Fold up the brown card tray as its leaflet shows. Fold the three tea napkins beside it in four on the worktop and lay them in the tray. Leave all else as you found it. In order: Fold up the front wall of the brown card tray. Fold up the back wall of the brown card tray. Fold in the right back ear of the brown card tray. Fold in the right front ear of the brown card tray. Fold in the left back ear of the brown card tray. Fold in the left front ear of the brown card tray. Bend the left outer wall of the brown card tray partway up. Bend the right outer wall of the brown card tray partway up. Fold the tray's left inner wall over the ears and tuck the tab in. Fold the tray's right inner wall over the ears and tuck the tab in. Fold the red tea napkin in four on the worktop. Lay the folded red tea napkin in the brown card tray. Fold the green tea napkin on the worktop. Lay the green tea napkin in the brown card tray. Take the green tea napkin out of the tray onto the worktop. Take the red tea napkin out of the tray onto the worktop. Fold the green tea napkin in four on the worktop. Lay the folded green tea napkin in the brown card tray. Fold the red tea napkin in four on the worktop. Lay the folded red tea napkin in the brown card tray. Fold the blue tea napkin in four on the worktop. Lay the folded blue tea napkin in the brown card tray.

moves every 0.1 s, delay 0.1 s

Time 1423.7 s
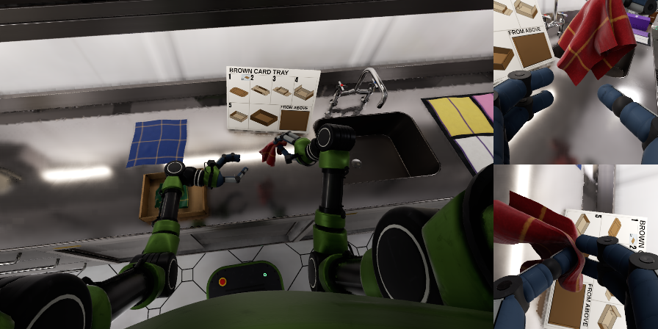C561 R528664361441552562481416551000t500493643i512509646m488508645e552655256 L493685351586512550551495414040t500529645i512472646m488472647e441653255

L504498499505503500500
hold
hold
hold
L501499496503499502500t500497500i500503500m500503500
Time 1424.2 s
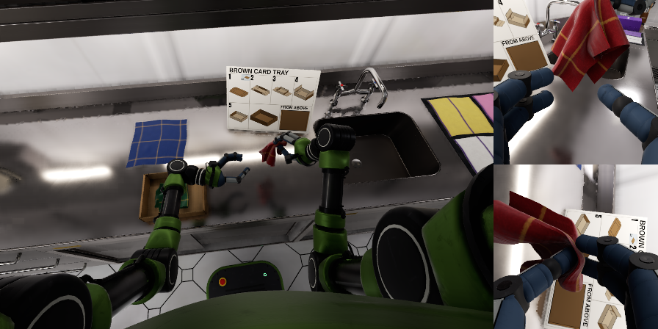C561 R528664361441552562481416551000t500493643i512509646m488508645e552655256 L494684351588509547548500412040t500529645i512472646m488472647e441653258

L502498494507498504500i500502500m500502500
L504497492510497506500i500503500m500502500
L504497491512496507500t500497499i500503499m500503499
L505496490513496507500t500501500i500500501m500500501
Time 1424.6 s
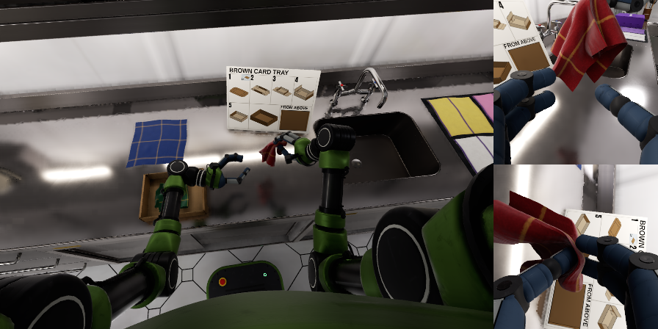C561 R528664361441552562481416551000t500493643i512509646m488508645e552655256 L495684350587509549549506413035t500526645i512474646m488474646e441653255

L505497489514496507500t500501500i500500501m500500501
L506496489515496508500
L506496489516495509500
L506496489517495510500i500500499m500500499
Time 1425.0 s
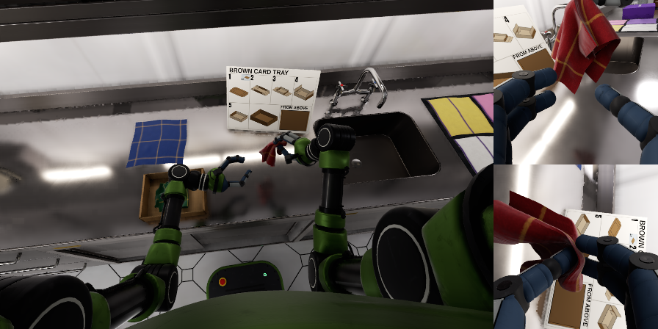C561 R528664361441552562481416551000t500493643i512509646m488508645e552655256 L496683348584508554551522417035t500526645i512475647m488475647e442655248

L507496488518494510500
L508496489519494511500
L508496489520494511500
L509496490521494512500
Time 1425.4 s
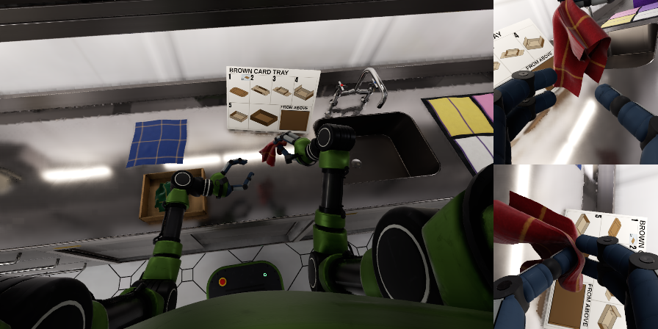C561 R528664361441552562481416551000t500493643i512509646m488508645e552655256 L498682345579507561553543426034t500526645i512475646m488475646e442655239

L509496491522493512500
L509496494522493514500
L509496495521492515500
L509496496520492516500
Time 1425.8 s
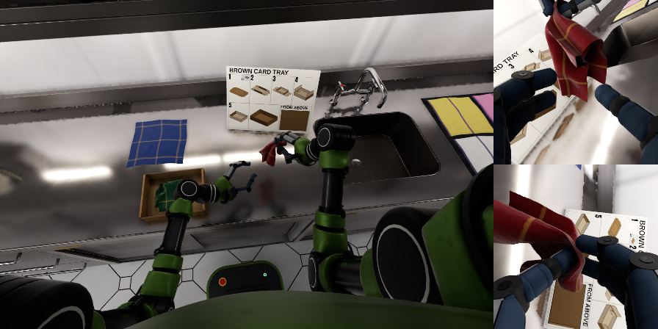C561 R528664361441552562481416551000t500493643i512509646m488508645e552655257 L501681343574502567550565443035t500526645i512475646m488475646e442655230

L510497497519491517500
L510497497518491517500
L510497497518491517500
L510496498517492516500
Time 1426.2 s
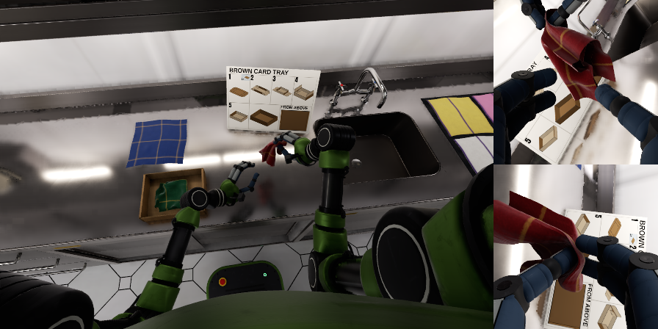C561 R528664361441552562481416551000t500493643i512509646m488508645e552655257 L504680342568500574541583462035t500526645i512475646m488475646e439654224

L510496498516492516500
L510497498515493515500
L509497498514493514500
L509497499513494512500
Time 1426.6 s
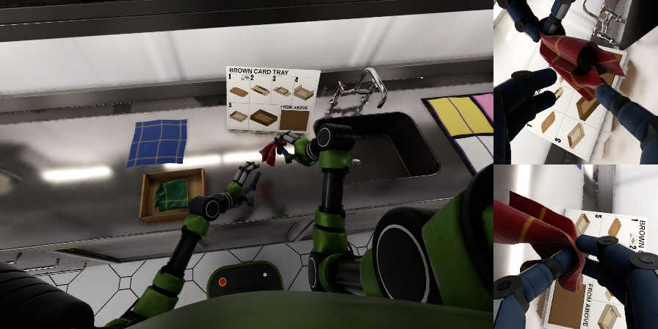C561 R527664361441552562481416551000t500493643i512509646m488508645e552655257 L507679342561498579528594481035t500526645i512475646m488475646e436654222

L508498499512494512500
L508498499511494511500
L507499499511495510500
L507499499510495509500
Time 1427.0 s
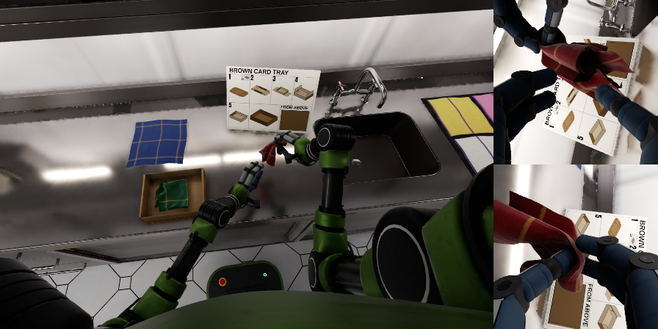C561 R527664361441552562481416551000t500493643i512509646m488508645e552655257 L510679342556495583515599495035t500526645i512475646m488475646e434654222

L506499499509496509500
L505498499507497506500
L503498499504498504500
hold
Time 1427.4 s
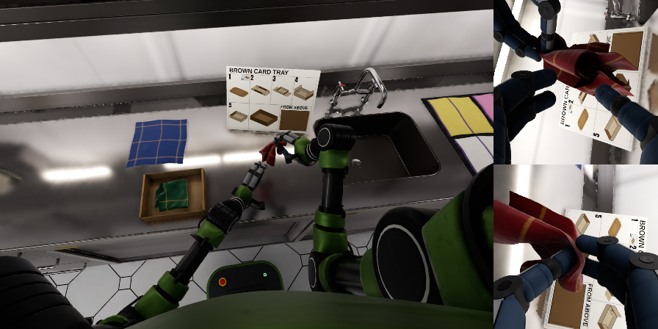C561 R527664361441552562481416551000t500493643i512509646m488508645e552655257 L511679342553492584506600506035t500526645i512475646m488475646e433654223

hold
hold
hold
L501499501
L503498504
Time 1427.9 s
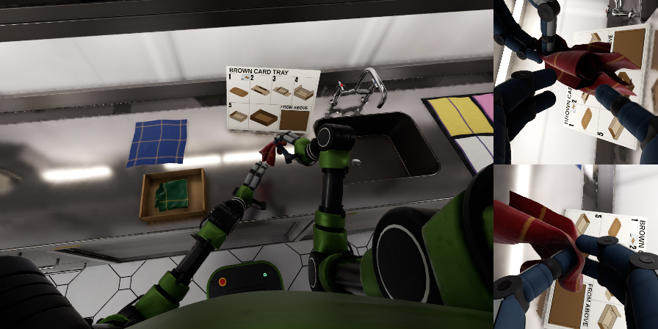C561 R527664361441552562481416551000t500493643i512509646m488508645e552655257 L512678342552492585504600507035t500526645i512475646m488475646e433654223

L506497507
L508497509
L510496510
L510496511
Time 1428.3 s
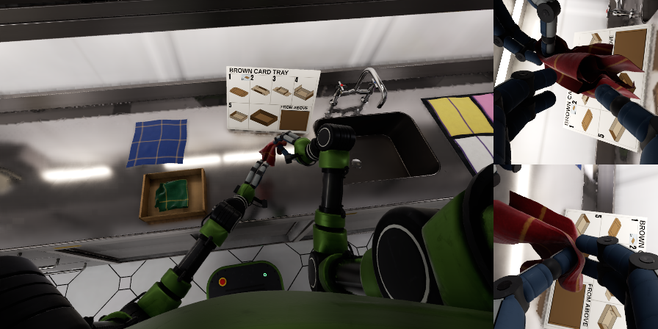C561 R528664361441552562481416551000t500493643i512509646m488508645e552655257 L513678344552492585504600507035t500526645i512475646m488475646e434654225

L510495511
L509496511
L508497509
L507497508
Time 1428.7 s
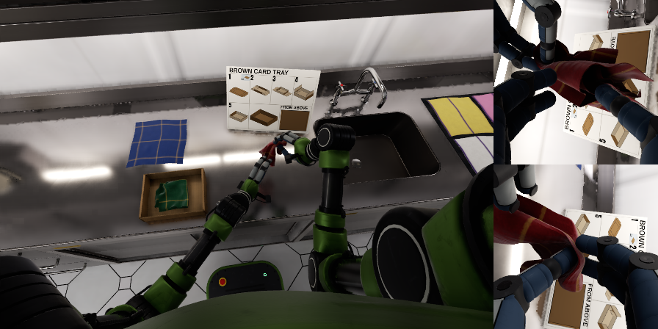C561 R527664361441552562481416551000t500493643i512509646m488508645e552655257 L516677348552492585504600507035t500526645i512475646m488475646e437655229

hold
L502498502
hold
hold
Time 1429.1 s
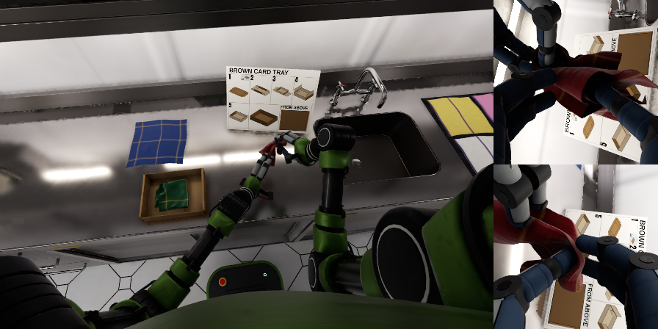C561 R527664361441552562481416551000t500493643i512509646m488508645e552655256 L518676350552492585504600507035t500526645i512475646m488475646e439655231

L500499499t500497500i500503500m500503500
Lt500496500i500504500m500504500
Lm500504500
Lt500496500i500504500m500504500
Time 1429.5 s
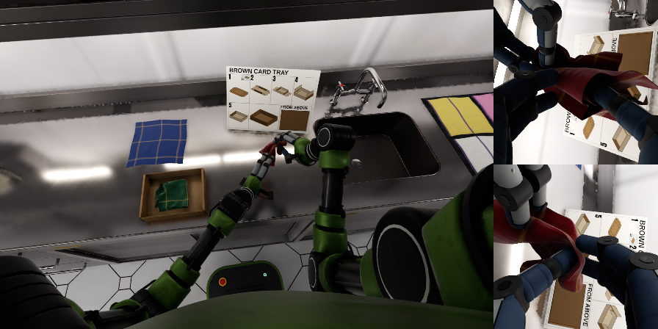C561 R527664361441552562481416551000t500493643i512509646m488508645e552655257 L518676350552492585504600507029t500524645i512478646m488477646e439655231

Lt500496500i500504500m500504500
Lt500496500i500504500m500504500
Lt500496500i500504500m500504500
Lt500496500i500504500m500504500
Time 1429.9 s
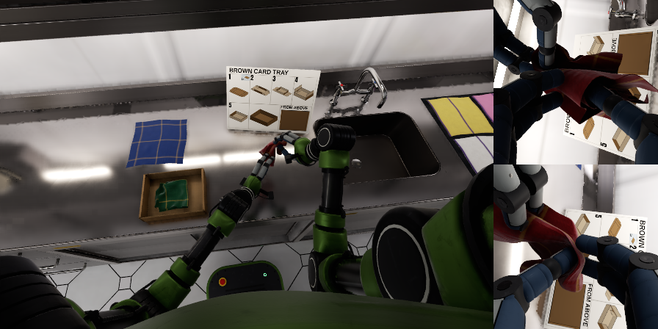C561 R527664361441552562481416551000t500493643i512509646m488508645e552655257 L518676350552492585504600507021t500520645i512481646m488481646e439655231

Lt500496500i500504500m500504500
Lt500496500i500504500m500504500
Lt500496500i500504500m500504500
Lt500496500i500504500m500504500
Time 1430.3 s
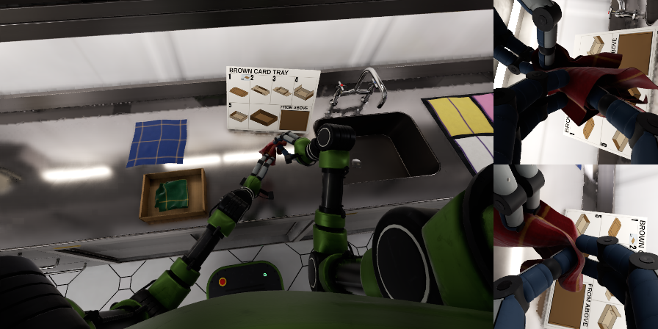C561 R527664361441552562481416551000t500493643i512509646m488508645e552655257 L518676350552492585504600507011t500514645i512486646m488486646e439655231

Lt500496500i500504500m500504500
Lt500496500i500504500m500504500
Lt500496500i500504500m500504500
Lt500496500i500504500m500505500
